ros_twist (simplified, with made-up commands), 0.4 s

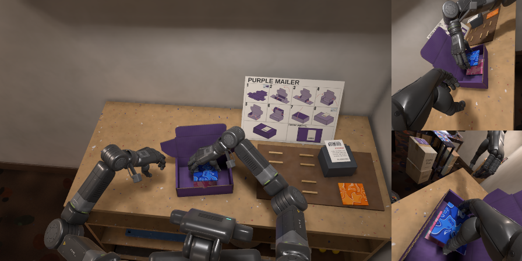R 520 -7 95, 0 3 -100, -4 100 3, 95, tips 16 -10 124, 21 100 124, 4 100 125, -13 100 121, -27 92 108. L 479 185 172, 6 -7 -100, -60 80 -9, 37, tips 15 -21 125, 21 -72 125, 4 -73 125, -12 -73 122, -28 -75 109. Base. Camera -202 -14 1241, 63 3 -77, -1 -100 -5

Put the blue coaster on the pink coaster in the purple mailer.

right_twist: {linear: {x: 0.003, y: 0.010, z: -0.119}, angular: {x: 0.00, y: 0.00, z: 0.00}}
right_gripper: {position: 0.080}
right_thumb: {thumb_x: -0.002, thumb_y: 0.003, thumb_z: 0.000}
right_index: {index_x: -0.002, index_y: -0.001, index_z: 0.001}
right_middle: {middle_x: 0.000, middle_y: 0.000, middle_z: 0.000}
right_ring: {ring_x: 0.000, ring_y: 0.000, ring_z: 0.000}
right_little: {little_x: 0.000, little_y: 0.000, little_z: 0.000}
left_twist: {linear: {x: 0.000, y: 0.001, z: 0.000}, angular: {x: 0.00, y: 0.00, z: 0.00}}
left_gripper: {position: 0.036}
left_thumb: {thumb_x: 0.000, thumb_y: 0.000, thumb_z: 0.000}
left_index: {index_x: 0.000, index_y: 0.000, index_z: 0.000}
left_middle: {middle_x: 0.000, middle_y: 0.000, middle_z: 0.000}
left_ring: {ring_x: 0.000, ring_y: 0.000, ring_z: 0.000}
left_little: {little_x: 0.000, little_y: 0.000, little_z: 0.000}
cmd_vel: {linear: {x: 0.000, y: 0.000}, angular: {z: 0.000}}
